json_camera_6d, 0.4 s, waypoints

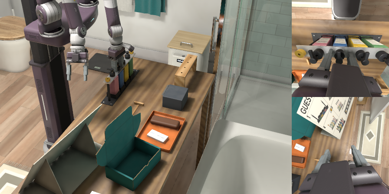R -326 -89 1863, -3 100 7, -100 -3 6, 69. L -155 -166 2167, 2 81 59, 52 -52 68, 48. Base. Camera 2145, 0 -80 -60
{"right": {"position": [-0.326, -0.089, 1.863], "rotation": [-0.059, 0.064, -0.996, -0.998, -0.033, 0.057], "gripper": 0.069}, "left": {"position": [-0.155, -0.166, 2.167], "rotation": [-0.856, -0.294, 0.426, 0.517, -0.515, 0.683], "gripper": 0.048}, "base": [0.000, 0.000, 0.000]}

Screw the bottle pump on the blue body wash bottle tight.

{"right": {"position": [-0.327, -0.090, 1.863], "rotation": [-0.059, 0.063, -0.996, -0.998, -0.033, 0.057], "gripper": 0.069}, "left": {"position": [-0.157, -0.206, 2.139], "rotation": [-0.855, -0.271, 0.443, 0.518, -0.506, 0.690], "gripper": 0.065}, "base": [0.000, 0.000, 0.000]}
